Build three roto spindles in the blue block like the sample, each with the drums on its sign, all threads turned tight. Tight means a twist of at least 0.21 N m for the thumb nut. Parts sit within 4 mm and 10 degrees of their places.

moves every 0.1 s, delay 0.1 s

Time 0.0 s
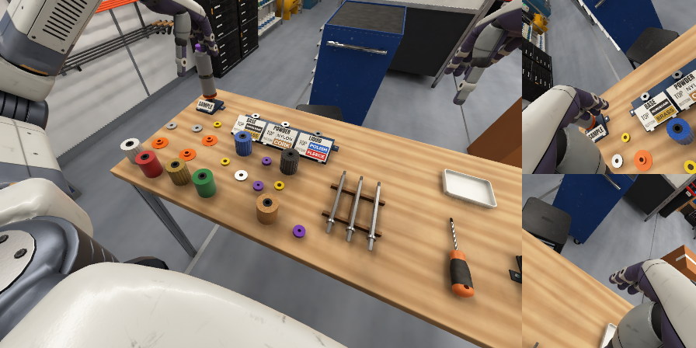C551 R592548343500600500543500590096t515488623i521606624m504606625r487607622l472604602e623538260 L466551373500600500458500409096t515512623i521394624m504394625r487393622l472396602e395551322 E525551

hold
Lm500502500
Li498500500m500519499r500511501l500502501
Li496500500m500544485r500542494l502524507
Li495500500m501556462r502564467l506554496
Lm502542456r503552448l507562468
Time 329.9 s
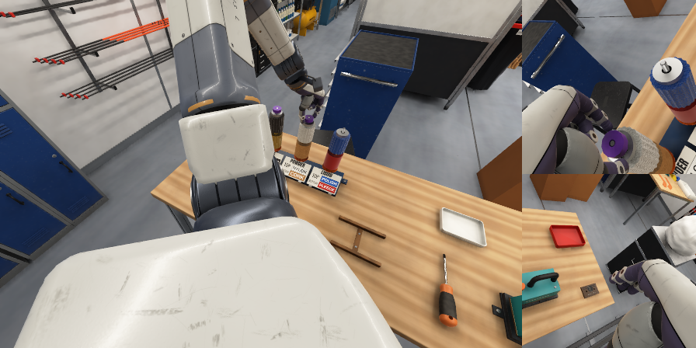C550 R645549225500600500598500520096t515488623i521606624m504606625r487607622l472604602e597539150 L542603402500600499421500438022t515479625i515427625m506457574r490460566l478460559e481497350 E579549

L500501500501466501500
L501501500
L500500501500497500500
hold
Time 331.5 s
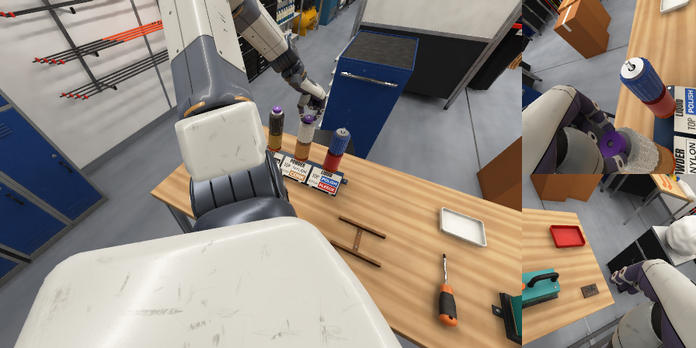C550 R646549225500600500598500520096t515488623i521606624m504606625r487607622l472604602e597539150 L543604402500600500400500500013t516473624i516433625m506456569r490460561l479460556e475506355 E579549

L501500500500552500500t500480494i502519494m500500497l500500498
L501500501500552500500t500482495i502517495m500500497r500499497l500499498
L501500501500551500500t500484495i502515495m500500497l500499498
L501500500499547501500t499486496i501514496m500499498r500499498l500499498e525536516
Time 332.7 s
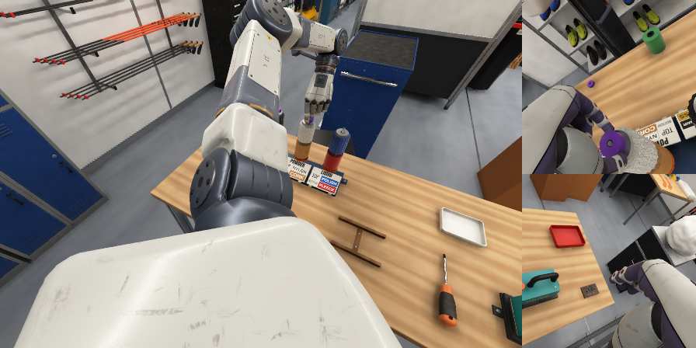C550 R645549225500600500598500520096t515488623i521606624m504606625r487607622l472604602e597539150 L542604402500600500542500591014t516473624i515432625m507455563r490457556l478458551e501533369 E579549

L501500499500552500500t499487496i502513496
L501500500500552500500t499483495i502516495
L500500500500551500500t500479493i503520493
L500499500500552500500t501476492i504523492
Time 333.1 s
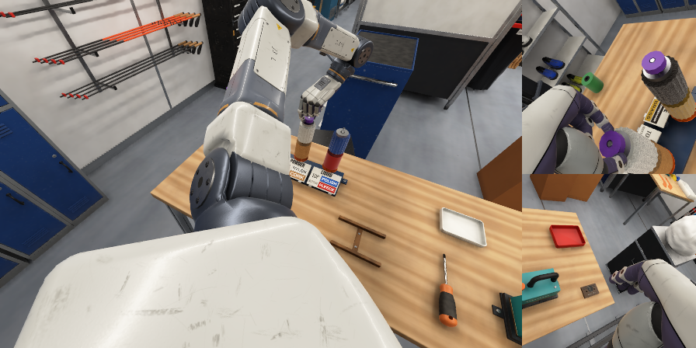C550 R645549225500600500598500520096t515488623i521606624m504606625r487607622l472604602e597539150 L542604402500600500593500537014t516473624i515433625m507455563r490457556l478458551e506527367 E579549

L500499499500552499500t500476492i504524492
L501499499500548499500t500475491
L500499499500542500500
L500499499500534500500t500477492i504523492
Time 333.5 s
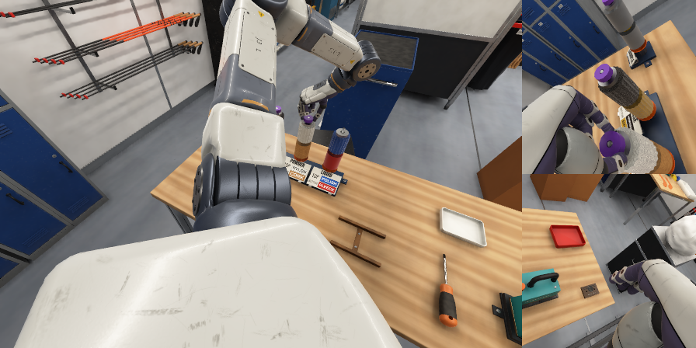C550 R645549225500600500598500520096t515488623i521606624m504606625r487607622l472604602e597539150 L542604402500600500594500466013t516472624i515433625m507455563r490457556l478458551e498522366 E579549

L500499499500526500500t499479493i504521493
L500499499500515500500t498481494i504519494
L500499499500506500500t497482495i503517495
Lt496483495
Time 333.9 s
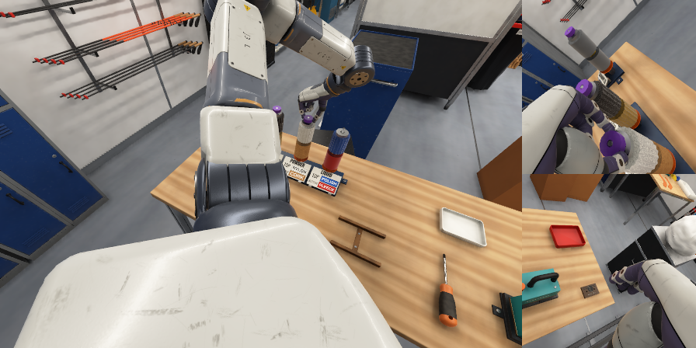C550 R645549225500600500598500520096t515488623i521606624m504606625r487607622l472604602e597539150 L542604402499600500578500438013t518472624i516433625m507455563r490457556l478458551e491519365 E579549

Lt496484495i501516495
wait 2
L499500499500511499500t497480494i503520494
L499499499500521499500t500468487i506531487m500500501r500501501
L499499499500524500500t501461482i507538481
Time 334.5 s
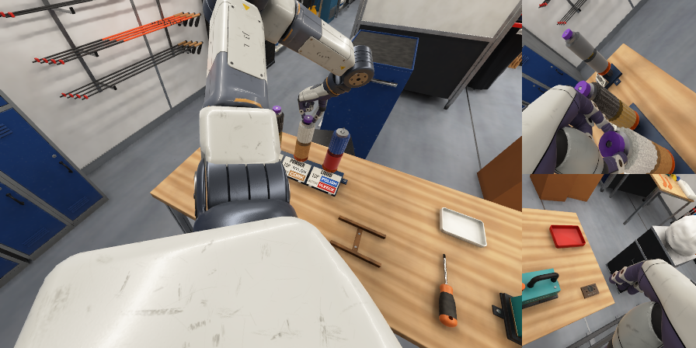C550 R645549225500600500598500520096t515488623i521606624m504606625r487607622l472604602e597539149 L542604402500600500575500433013t517472624i515433625m507455563r490457556l478458551e490519364 E579549

L499499499500522500500t501461481
L499499499500513500500t500460481i508539480r500499500
L499499499500505500500t499461481i507539480m500500499r500499499
Lt498461481
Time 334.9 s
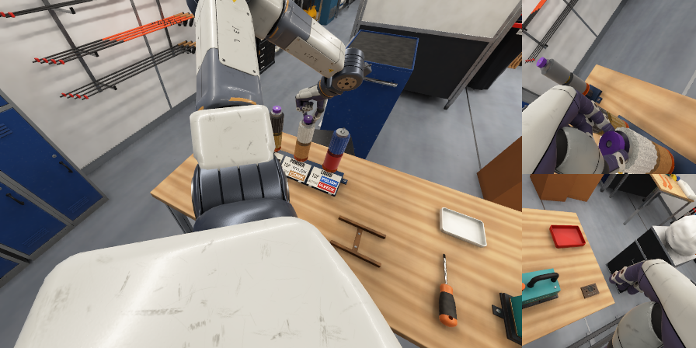C550 R645549225500600500598500520096t515488623i521606624m504606625r487607622l472604602e597539150 L543604402500600500553500415011t519470624i515434625m507455564r490457556l478458551e485515362 E579549

hold
L498499500500502500500
L498499500500511500500
L498499500500520500500
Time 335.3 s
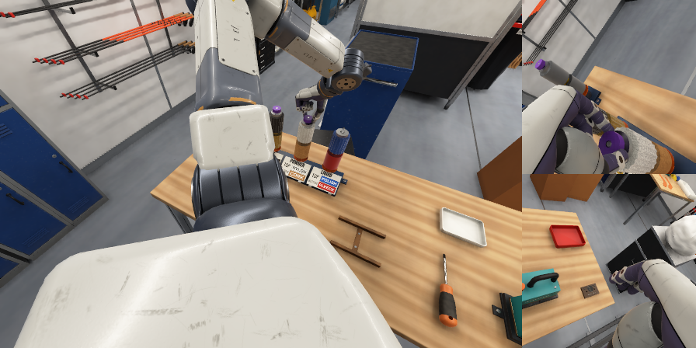C550 R645549225500600500598500520096t515488623i521606624m504606625r487607622l472604602e597539150 L543604402500600500551500414011t519470624i515434625m507455563r490457556l478458551e485515362 E579549

L498499499500523500500
L498499499500521500500t497462481i507539479
L498499500500514500500
hold
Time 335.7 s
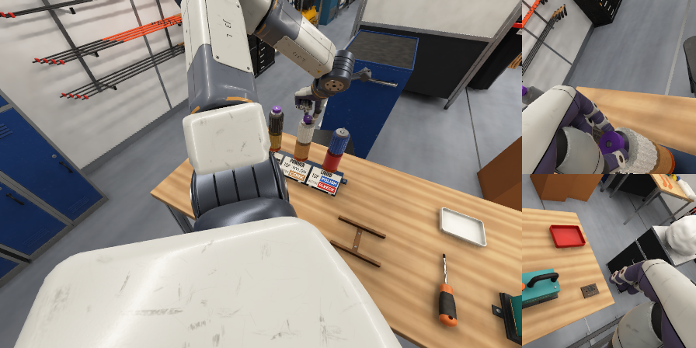C550 R645549225500600500598500520096t515488623i521606624m504606625r487607622l472604602e597539150 L543604402500600500525500403010t520470624i515434625m507455563r490457556l478458551e480511359 E579549

hold
L499499500500511500500t495462481i507540479
L498499500500521499500
L497499500500524499500
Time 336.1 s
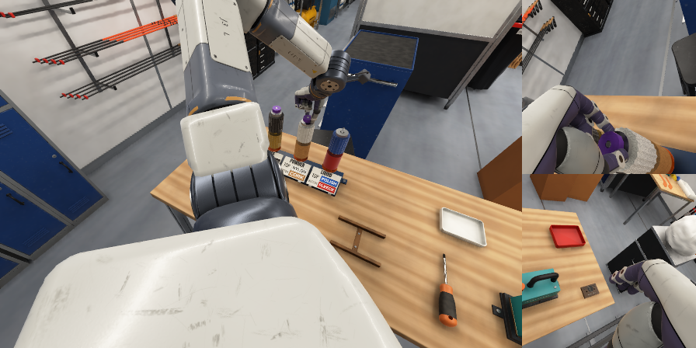C550 R645549225500600500598500520096t515488623i521606624m504606625r487607622l472604602e597539150 L543604401499600500515500401010t519470624i515434625m507455563r490457556l478458551e478510358 E579549

L497499501500522500500
L498499501500514500500
hold
Lt493462481
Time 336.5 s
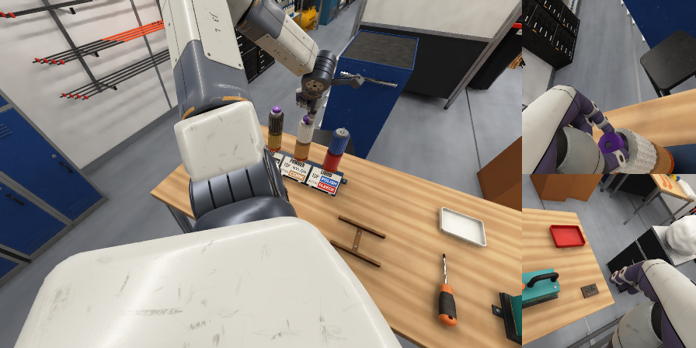C550 R645549225500600500598500520096t515488623i521606624m504606625r487607622l472604602e597539150 L543604402500600500487500401010t520470624i515434625m507455563r490457556l478458551e474508356 E579549

hold
L497499501500502500500
L497499501500509500500
L497499501500517500500t492463481i507540478
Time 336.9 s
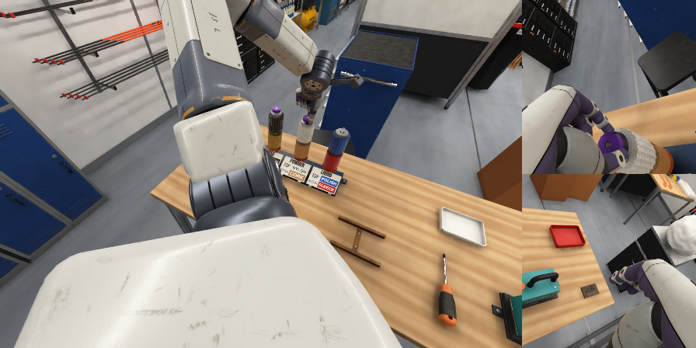C550 R645549225500600500598500520096t515488623i521606624m504606625r487607622l472604602e597539150 L543604401500600499484500401010t520470624i515434625m507455563r490457556l478458551e473507356 E579549

L497499501501520500500
L497499501501517500500
L497499502500511500500
Lt505473486i503519490
